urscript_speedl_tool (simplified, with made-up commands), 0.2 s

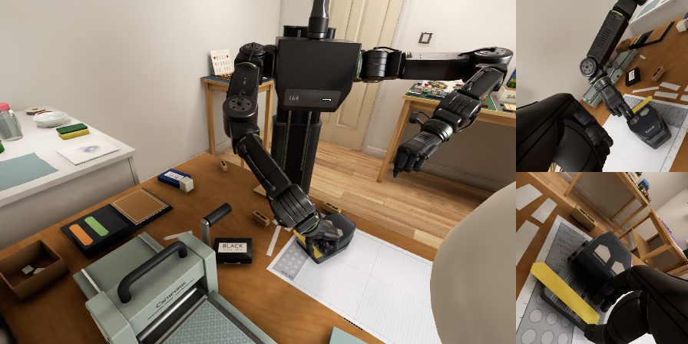R 172 493 427, 5 99 -9, 88 0 47, 23, tips 12 21 105, 20 57 106, 5 57 105, -8 34 55, -18 32 50. L 365 317 522, -16 98 -10, 84 19 51, 0, tips 18 -37 67, 15 -40 104, 5 -37 63, -9 -34 55, -19 -32 50. Base. Camera 520, 2 53 85, 100 -4 0

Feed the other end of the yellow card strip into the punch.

right: speedl(in_tool([0.005, 0.001, -0.095, 0.05, 0.03, 0.44]), a=5)
right: rq_move(178)
right: set_thumb([0.000, 0.000, 0.000])
right: set_index([0.000, 0.000, 0.000])
right: set_middle([0.000, 0.000, 0.000])
right: set_ring([0.000, 0.000, 0.000])
right: set_little([0.000, 0.000, 0.000])
left: speedl(in_tool([0.000, 0.000, 0.000, 0.00, 0.00, 0.00]), a=5)
left: rq_move(255)
left: set_thumb([0.000, 0.000, 0.000])
left: set_index([0.000, 0.000, 0.000])
left: set_middle([0.000, 0.000, 0.000])
left: set_ring([0.000, 0.000, 0.000])
left: set_little([0.000, 0.000, 0.000])
set_base([0.000, 0.000, 0.00])
